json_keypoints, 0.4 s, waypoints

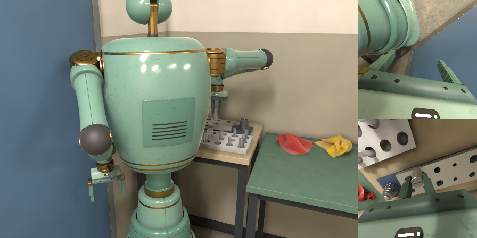R 396 -431 962, -1 0 -100, 72 70 0, 27. L 33 205 775, 0 0 -100, 0 100 0, 110. Base. Camera -1053 256 1448, 90 -29 -31, -31 -95 0
{"right": {"points": [396.5, -430.8, 1082.4, 378.6, -447.2, 962.6, 412.6, -414.1, 962.3]}, "left": {"points": [33.9, 205.3, 894.6, 33.6, 270.3, 774.6, 33.3, 140.3, 774.6]}, "base": [0.0, 0.0, 0.000]}

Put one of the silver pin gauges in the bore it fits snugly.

{"right": {"points": [489.8, -436.5, 1071.7, 482.3, -443.7, 951.8, 496.8, -429.7, 951.7]}, "left": {"points": [33.9, 205.5, 894.5, 33.5, 270.4, 774.5, 33.3, 140.4, 774.6]}}
